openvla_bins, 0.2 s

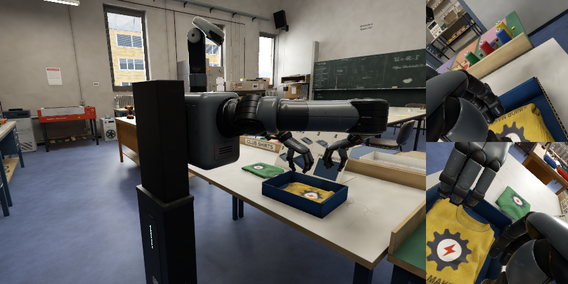R 524 107 994, 1 97 22, -59 -18 78, 29, tips 17 24 123, 26 70 125, 6 70 124, -15 70 121. L 373 116 993, 11 98 16, -78 -2 63, 29, tips 17 -24 123, 26 -70 125, 6 -70 125, -15 -70 121. Base. Camera 1292, -2 -98 -22

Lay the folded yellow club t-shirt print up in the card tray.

129 127 127 128 128 128 78 128 128 128 128 128 128 128 128 128 128 128 128 110 121 158 127 115 122 78 128 128 128 128 128 128 128 128 128 128 128 128 128 128 128
